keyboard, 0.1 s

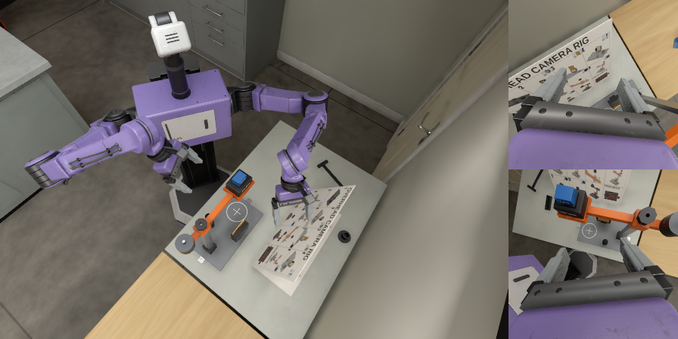R -151 758 386, 50 86 -8, -22 3 -98, 94. L 165 824 273, 11 84 -52, -98 1 -20, 94. Base. Camera 1166, 5 88 47, 100 -5 0

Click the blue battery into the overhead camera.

R> a8 w1 e4 j1
